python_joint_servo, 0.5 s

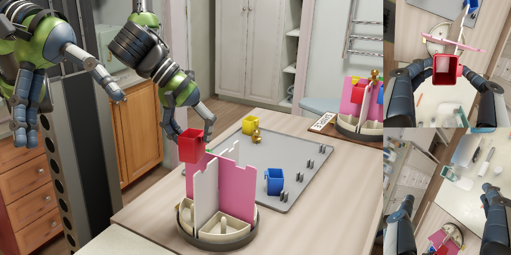R joints 30 18 121 43 -75 119, 631 -432 443, 65 -21 -73, -68 -59 -44, 126, tips 0 -75 146, 12 74 147, -12 74 147. L joints -45 35 75 -47 -88 -132, 584 -124 273, 11 24 -96, 96 24 17, 48, tips 0 33 145, 12 -32 147, -12 -33 147. Torso joints 826. Base. Camera 1049 -656 629, -60 68 -43, 76 65 -3
right.servo_j([0.521, 0.318, 2.104, 0.744, -1.309, 2.073])
right.gripper.move(0.126)
right.move_thumb(0.000, -0.075, 0.146)
right.move_index(0.012, 0.074, 0.147)
right.move_middle(-0.012, 0.074, 0.147)
left.servo_j([-0.791, 0.605, 1.301, -0.827, -1.536, -2.299])
left.gripper.move(0.048)
left.move_thumb(0.000, 0.033, 0.145)
left.move_index(0.012, -0.032, 0.147)
left.move_middle(-0.012, -0.033, 0.147)
torso.move(0.826)
base.move(0.000, 0.000, 0.000)

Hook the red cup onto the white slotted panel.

right.servo_j([0.522, 0.318, 2.104, 0.745, -1.309, 2.072])
left.servo_j([-0.784, 0.569, 1.236, -0.758, -1.393, -2.388])
left.gripper.move(0.034)
left.move_thumb(0.000, 0.018, 0.142)
left.move_index(0.012, -0.020, 0.144)
left.move_middle(-0.012, -0.020, 0.145)
